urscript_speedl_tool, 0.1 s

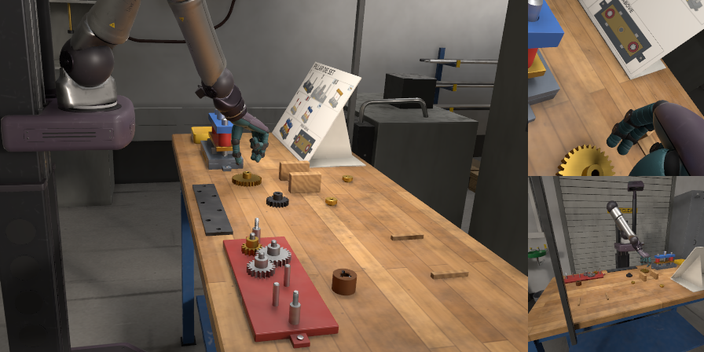R -29 380 1316, 0 100 -1, 74 1 68, 42, tips 15 18 124, 24 75 125, 7 75 125, -10 41 66, -21 39 60. Base. Camera 447, 1 31 95, 100 -4 0

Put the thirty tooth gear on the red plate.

speedl(in_tool([-0.006, 0.003, 0.078, 0.00, 0.00, 0.00]), a=5)
rq_move(159)
set_thumb([0.001, 0.052, 0.000])
set_index([-0.004, -0.040, 0.002])
set_middle([0.000, -0.049, 0.000])
set_ring([0.000, 0.000, 0.000])
set_little([0.000, 0.000, 0.000])
set_base([0.000, 0.000, 0.00])
